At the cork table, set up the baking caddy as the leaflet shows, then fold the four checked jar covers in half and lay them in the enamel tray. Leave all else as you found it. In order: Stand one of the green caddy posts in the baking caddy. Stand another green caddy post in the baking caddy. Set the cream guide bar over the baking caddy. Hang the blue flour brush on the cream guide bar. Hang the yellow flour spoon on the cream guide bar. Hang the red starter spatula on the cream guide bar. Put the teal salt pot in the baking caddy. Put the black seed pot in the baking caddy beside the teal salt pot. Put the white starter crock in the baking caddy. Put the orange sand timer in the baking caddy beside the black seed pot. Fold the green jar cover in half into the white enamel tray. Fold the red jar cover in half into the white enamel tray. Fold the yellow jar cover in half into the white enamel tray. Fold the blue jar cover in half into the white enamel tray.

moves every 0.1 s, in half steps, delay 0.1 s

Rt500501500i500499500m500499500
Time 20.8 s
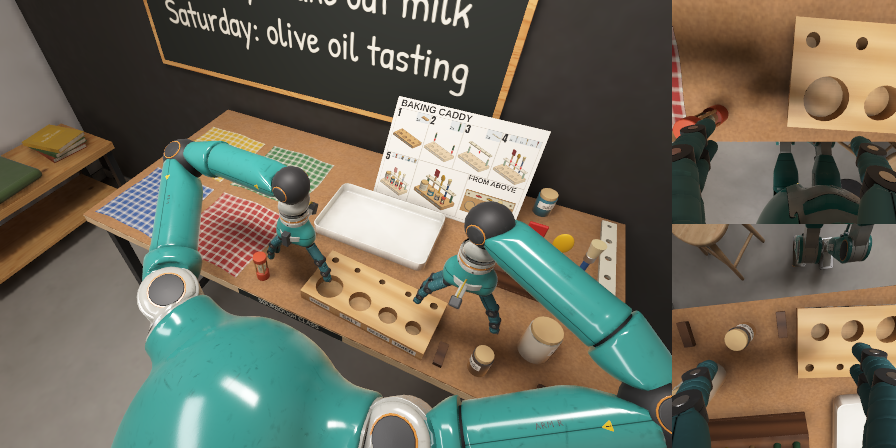C546 R559665352500600501414500550126t500425646i512574647m488574647e599623292 L480678392501600500587499450126t500575645i512426647m488426647e416633430

R501500502500502500500t500509500i500491500m500491500 L498498501500498500500
R502500506500504500500t500512500i500488500m500488500 L497496502500496500500
R507502515500510500500t500511500i500489500m500489500 L491488507500490500500
R512502526500518500500t500508499i500490499m500490499 L485480514500484500500
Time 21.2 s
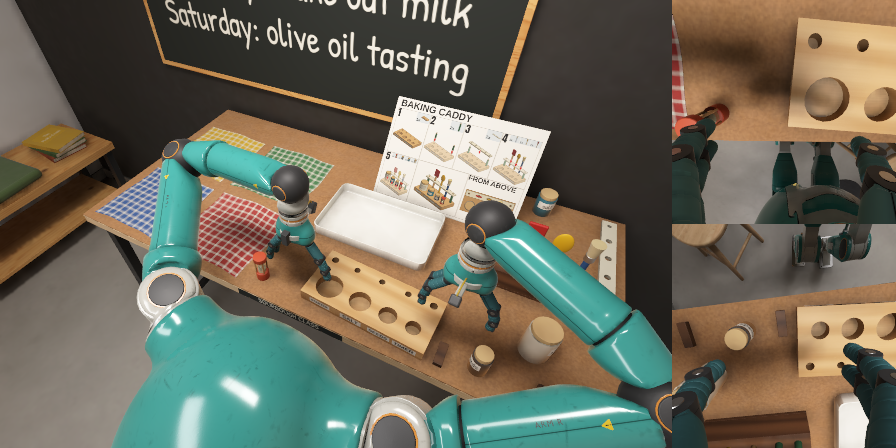C546 R560665354500600501416500554109t500436646i512562647m488562647e599623293 L479677393501600500588499453126t500575645i512426647m488426647e414633429

R519502534500526500500t500506500i500489500m500489500 L481474517500478500500
R521502540500530500500t500506500i500489500m500489500 L476468521498474501500
R522502541500530500500t500506500i500488500m500488500 L476468521498472501500
R523502543500530500500t500507500i500489500m500489500 L476474521501472502500
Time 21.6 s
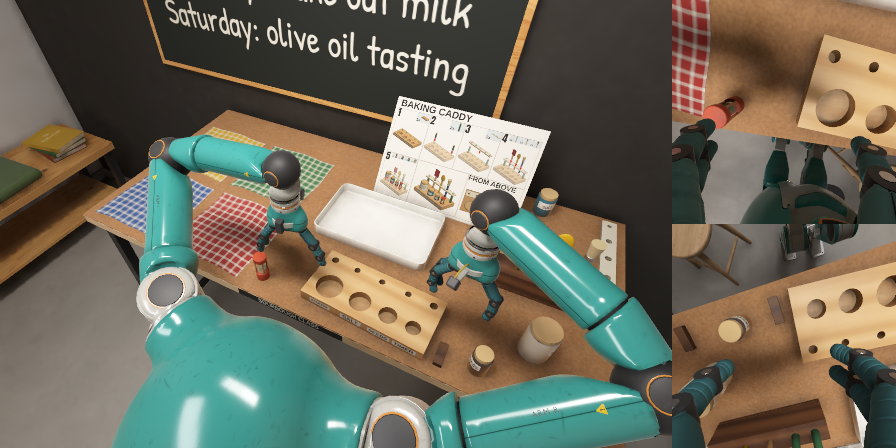C546 R564665362500600500429500570088t500444646i512549647m488549647e598623298 L474671397500600499596499471126t500575645i512426647m488426647e407630427

R523504543500530500500t500508500i500489500m500489500 L477482523501472502500
R522502541502530499500t500508500i500488500m500488500 L479490522500472500500
R520502542502530499500t500509500i500488500m500488500e492492526 L479498522500472500500
R520502542500530500500t500509500i500495500m500495500e492492529 L479500522500472500500
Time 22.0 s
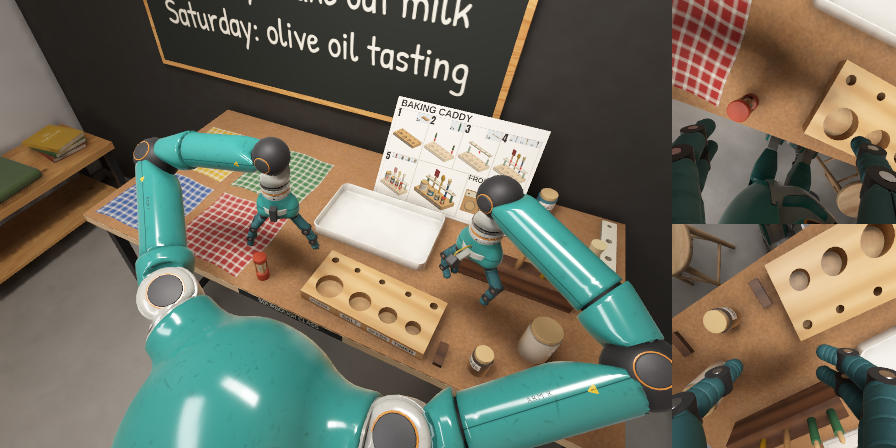C546 R569665372500600500447500585065t500453646i512536647m488536647e597622305 L469668402500600500600500492126t500575645i512426647m488426647e400630425

R522502541500530500500t500509500i500495500m500495500e493496531 L480500523500472500500
R522504541502530499500t500511500e493498531 L480500523500472500500
R523502543502532499500t500502499i500496499m500496499e492496532 L480500523501472502500
R522502541500530500500t500512498i500488498m500488498e490496533 L479500522501472502500
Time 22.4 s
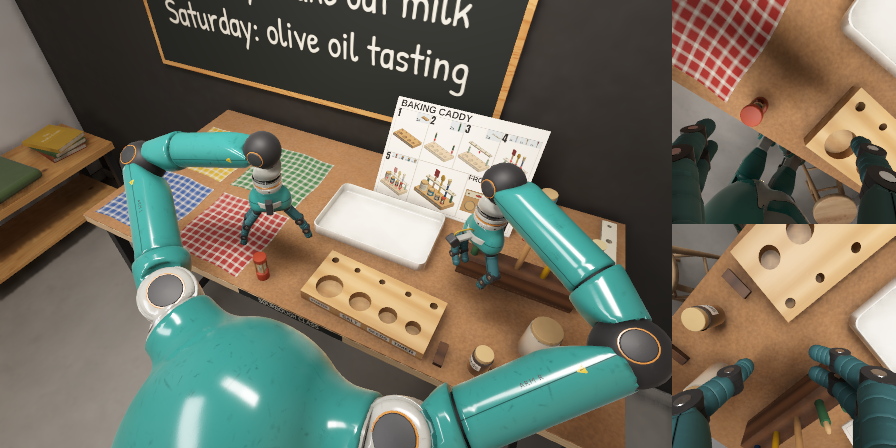C546 R573666381500600500468500595050t500464646i512531647m488531647e596621311 L465668407500600500599500513126t500575645i512426647m488426647e394630423

R522502541500530500500t500502500i500499500m500499500 L479502522500472500500
R522502541500530497500t500511498i500494499m500494499 L480502523500472500500
R520502542500530497500t500500501i500505501m500505501 L480500523500472500500
R520504542500530500500 L480500520500472500500
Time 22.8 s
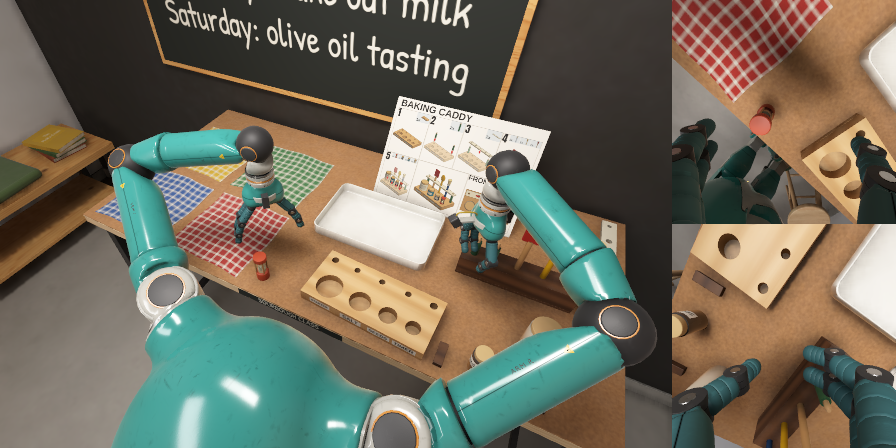C546 R578666390500600500490500600037t500472644i512526646m488526646e593621319 L460668412500600500594500534126t500575645i512426647m488426647e388631421

R523504543500530500500t500497501 L480500520500472500500
R522502541502530499500 L480500523500472500500
R522502541502530499500 L480498523500472500500
R522502541502530499500e481498535 L479500522501472502500
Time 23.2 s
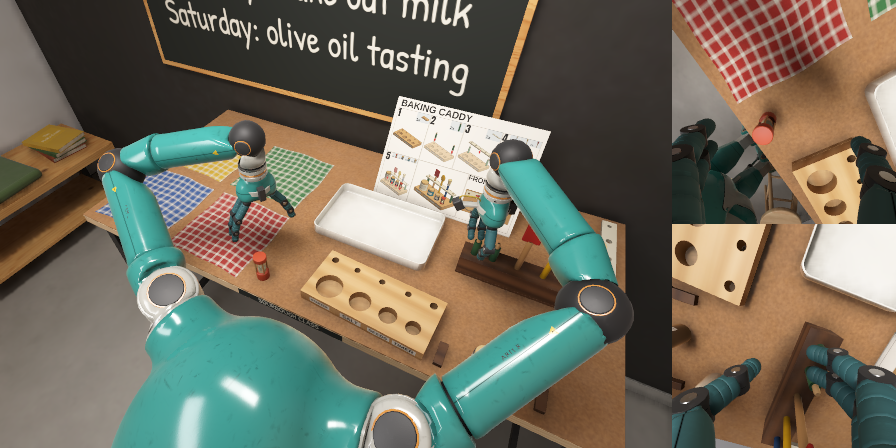C546 R583666399500600500514500599044t500469645i512530647m488530647e590622327 L456668417500600500584500554126t500575645i512426647m488426647e384632418

R522502541500530500500e478498537 L479500522501472502500
R520502542500530500500 L480500523500472500500
R521504540502530499500 L482500522500474500500
R519502538502528499500 L482500519500476500500
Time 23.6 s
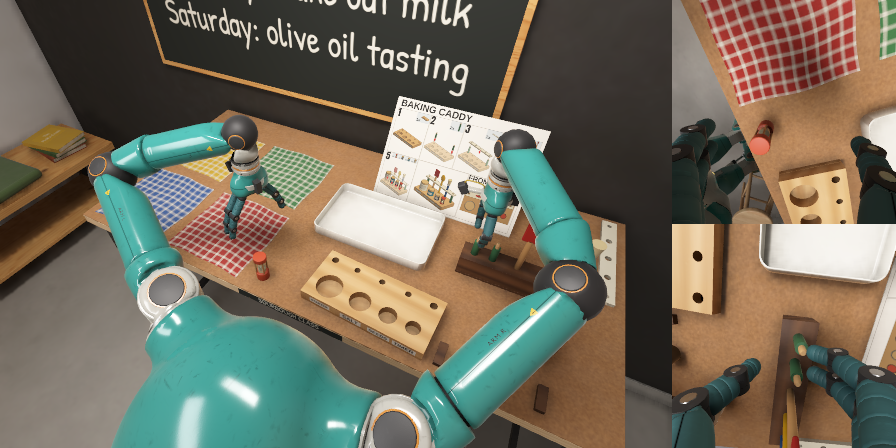C546 R588667408500600500536500593044t500469645i512530647m488530647e586622336 L451668422500600500571500570126t500575645i512426647m488426647e380633416

R514500527500520500500 L487500513500482500500
R507502515500510500500 L493500508500490500500
R505502506 L498500504
R504500502502502499500
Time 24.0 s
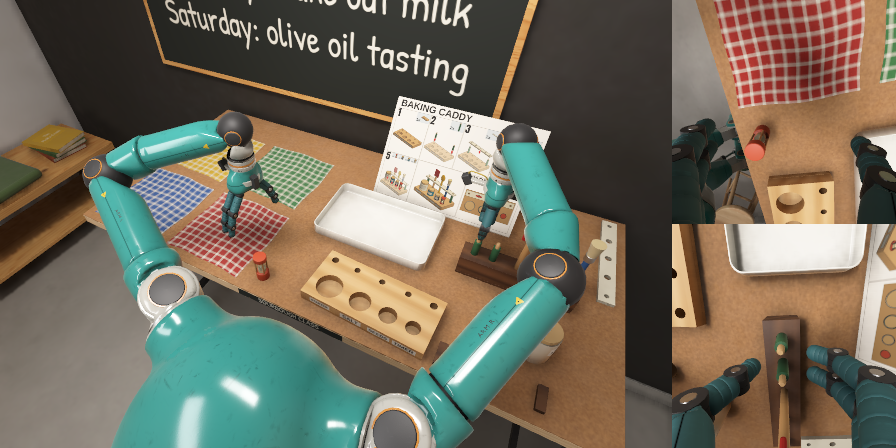C546 R590667413499600500545500589044t500469645i512530647m488530647e583624340 L449668424500600500565500576126t500575645i512426647m488426647e378633415

hold
hold
Rt500501500i500499500m500499500
R499504498t500503499i500498499m500498499
R498508497t500512497i500491498m500491498
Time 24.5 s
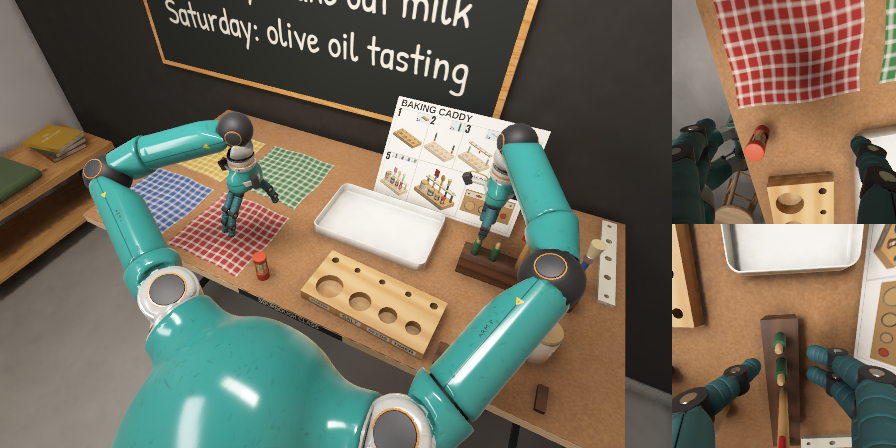C546 R590667413500600501546500589043t500469645i512529647m488529647e583624340 L449668424500600500565500576126t500575645i512426647m488426647e378633415

R496520495t500503500i500498500m500498500 L500500500500498500500
R495532494t500511498i500491499m500491499
R497540492t500497502i500501501m500501501
R498542494t500497501e513510490
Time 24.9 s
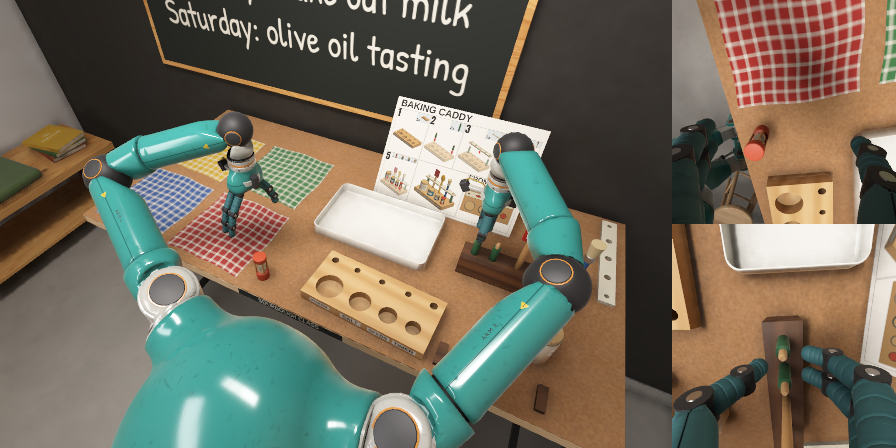C546 R589674411500600500546500589027t500478644i512523646m488523646e586626338 L449668424500600500564500577126t500575645i512426647m488426647e378633415

R499542496e509508495
R499538498
R498526501
R500514500
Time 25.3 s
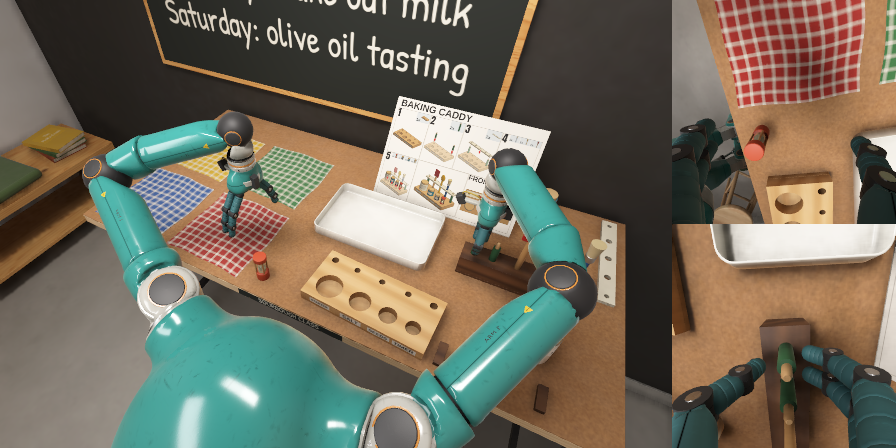C546 R589681411500600500546500589035t500473645i512525647m488525647e588628337 L449668424500600500564500577126t500575645i512426647m488426647e378633415

hold
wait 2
R500500500t500504500i500495500m500495500
hold
Rt500504500i500495500m500495500
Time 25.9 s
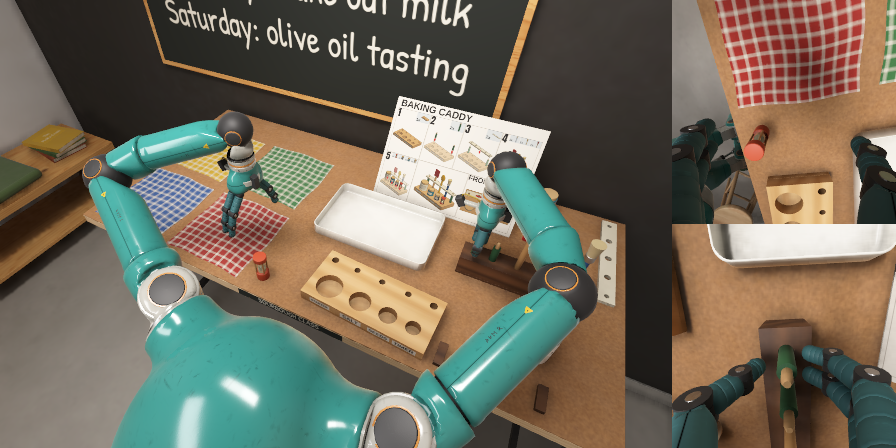C546 R589682411500600500546500589034t500474645i512525647m488525647e588628337 L449668424500600500564500577126t500575645i512426647m488426647e378633415

Rt500504500i500495500m500495500
Rt500504500i500495500m500495500
Rt500504500i500495500m500495500
Rt500504500i500495500m500495500
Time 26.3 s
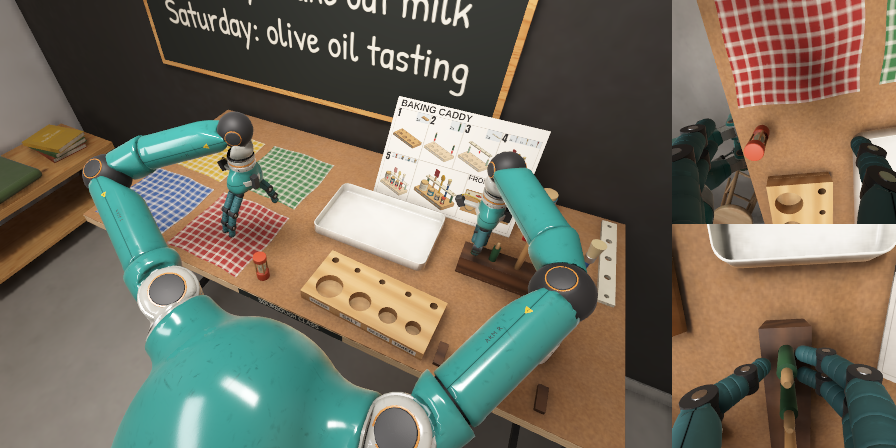C546 R589682411500600500546500589022t500479645i512518647m488518647e588628337 L449668424500600500564500577126t500575645i512426647m488426647e378633415

Rt500504500i500495500m500495500
Rt500504500i500495500m500495500
Rt500504500i500495500m500495500
Rt500499500i500499500m500495500
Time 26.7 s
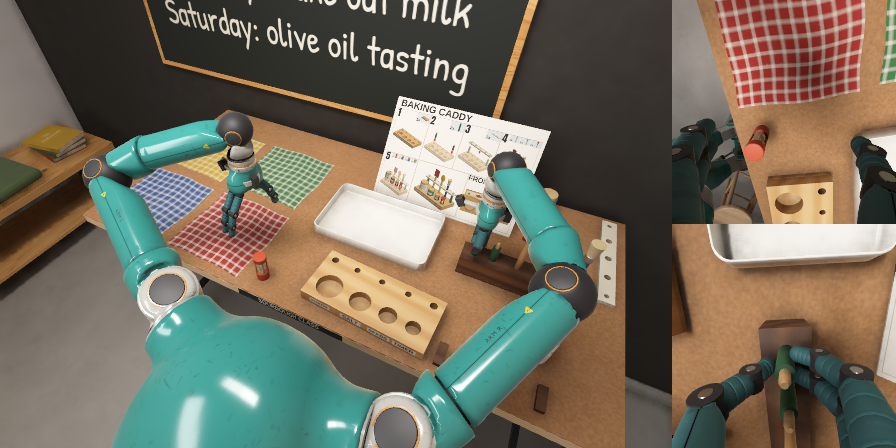C546 R589682411500600500546500589012t500484645i512513647m488512647e588628337 L449668424500600500564500577126t500575645i512426647m488426647e378633415

Rt500499500m500495500
Rt500506498i500494498m500496498
Rt500517493i500486494m500489494
Rt500522490i500482492m500485492
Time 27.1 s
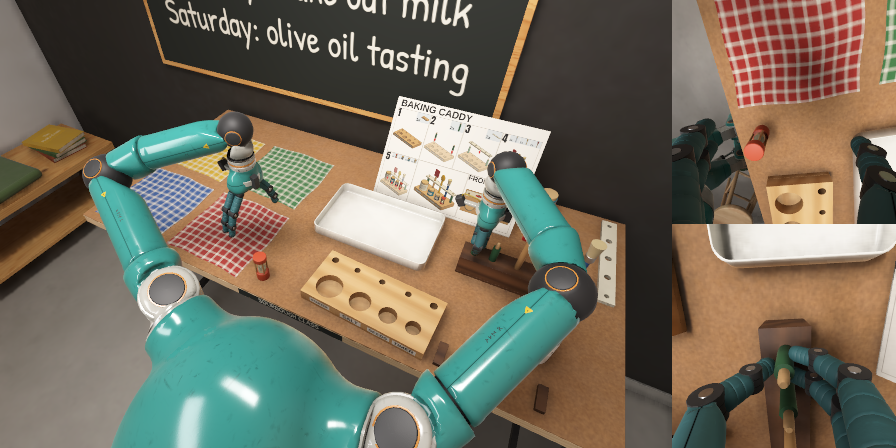C546 R589682411500600500546500589009t500485645i512512647m488509647e588628337 L449668424500600500564500577126t500575645i512426647m488426647e378633415

hold
Rm500487494
Ri500482492m500489495
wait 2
R500496500
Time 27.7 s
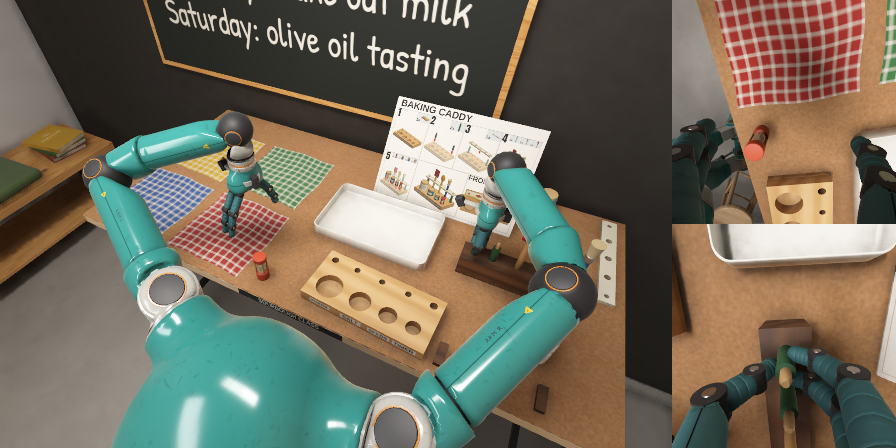C546 R589682411500600500546500589005t500487645i512512647m488507645e588628337 L449668424500600500564500577126t500575645i512426647m488426647e378633415

R500492500
R500482500
R500474500
R500468500
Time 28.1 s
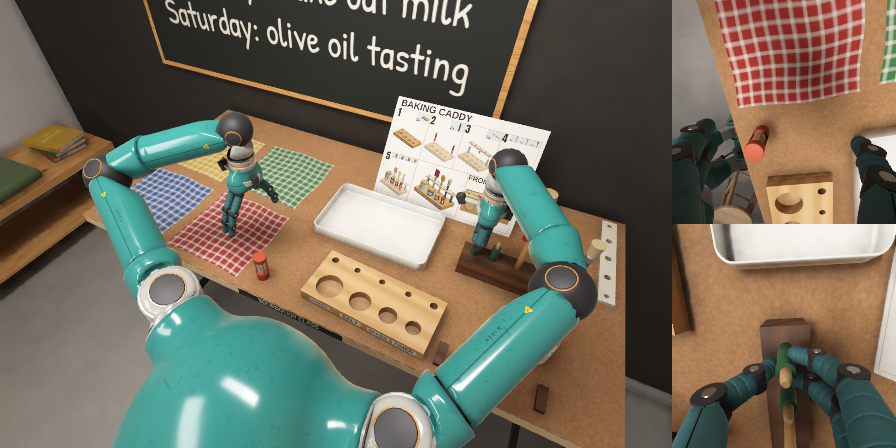C546 R589679411500600501546500589005t500487645i512512647m488507645e587627337 L449668424500600500564500577126t500575645i512426647m488426647e378633415

R500466500
R498464501
R498464501m500490496
R500464500
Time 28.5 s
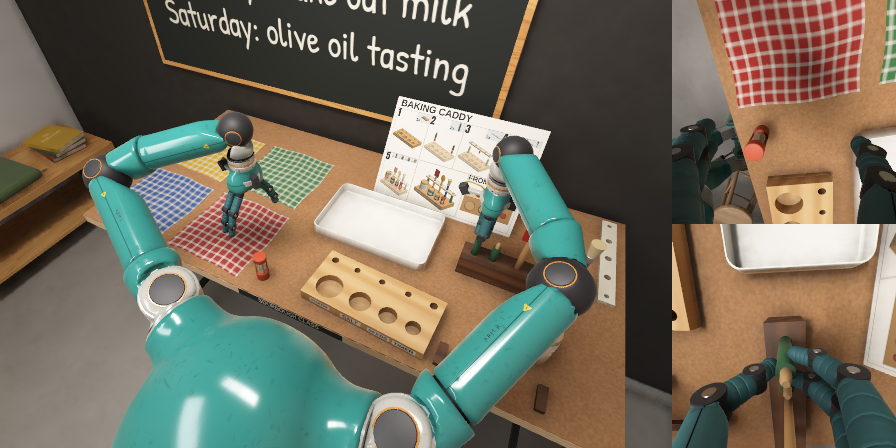C546 R589671411500600501546500589005t500487645i512512647m488507645e585624337 L449668424500600500564500577126t500575645i512426647m488426647e378633415

R500464500
R496466501
R486470501e486482505
R462480499e488480501
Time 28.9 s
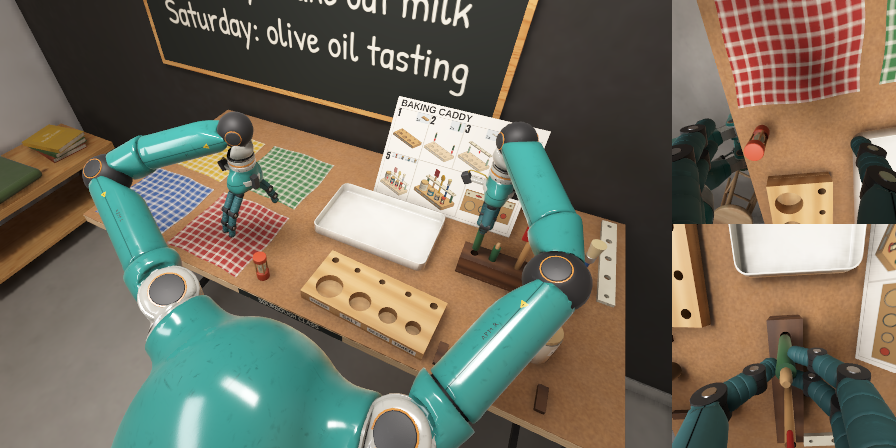C546 R587664411500600500546500589005t500487645i512512647m488507645e583621338 L449668424500600500564500577126t500575645i512426647m488426647e378633415

R439488499e490480500
R422496500
R413500499i500481491m500491496
R410502499
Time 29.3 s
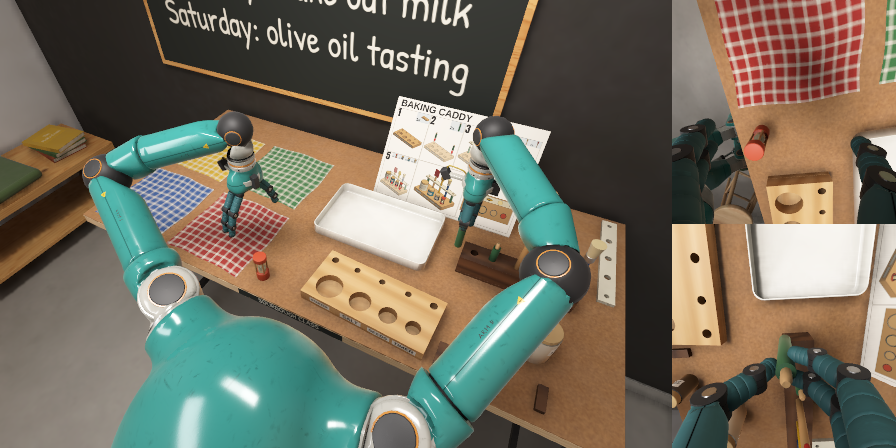C546 R571662411500600500546500589005t500487645i512512647m488507645e581618338 L449668424500600500564500577126t500575645i512426647m488426647e378633415

R412502500
R410504501
R409506500e475486517
R409506500e469482519
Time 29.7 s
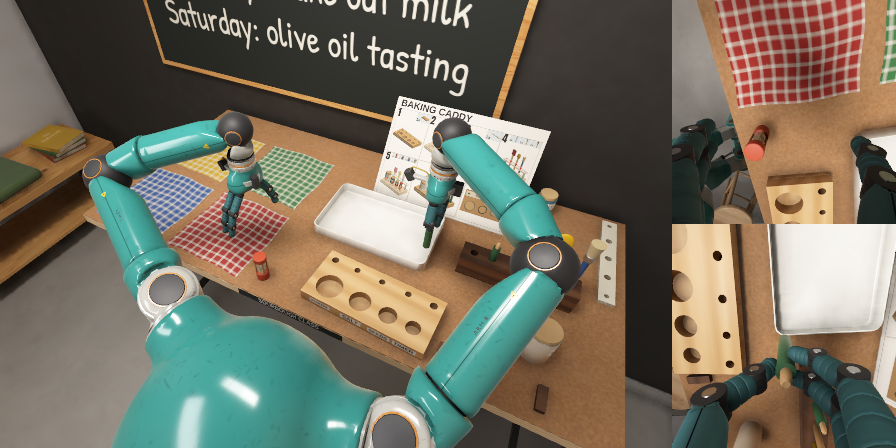C546 R554663411500600500546499589005t500487645i512512647m488507645e578617341 L449668424500600500564500577126t500575645i512426647m488426647e378633415

R410504499
R410504499
R412504500
R410504501
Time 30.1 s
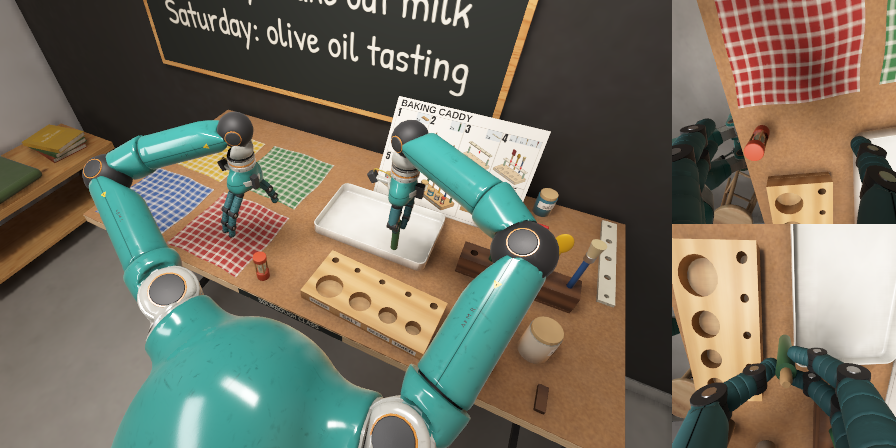C546 R532664411501600500546500589005t500487645i512512647m488507645e569613347 L449668424500600500564500577126t500575645i512426647m488426647e378633415

R412504500e457490526
R410504499e451488525
R412506500e450492526
R417508501e451496525
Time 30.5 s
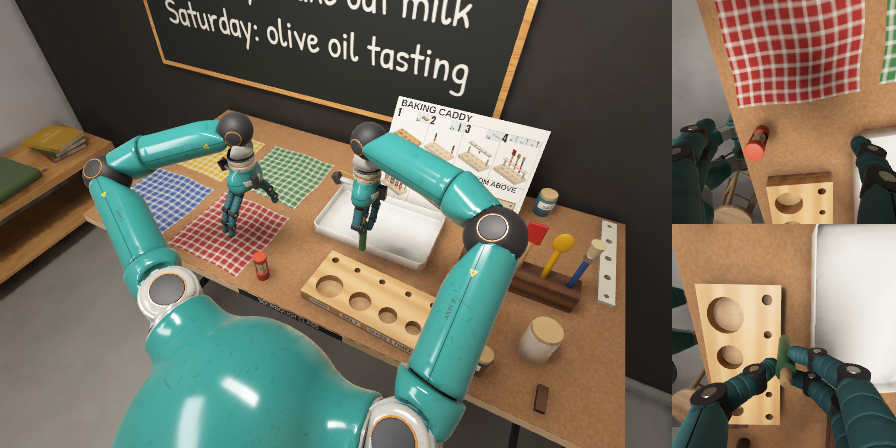C546 R512665411501600500546499589005t500487645i512512647m488507645e558611353 L449668424500600500564500577126t500575645i512426647m488426647e378633415

R429512499500500503500e462508527
R452520500e481522525
R474526500m500492497e495522516
R492520499
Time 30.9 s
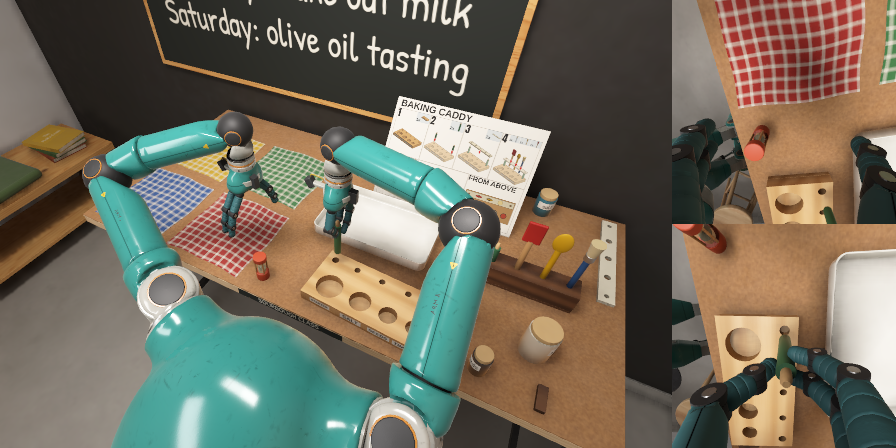C546 R501669411500600500546500589005t500487645i512512647m488507645e553614358 L449668424500600500564500577126t500575645i512426647m488426647e378633415

R497510500
R500504500
hold
hold
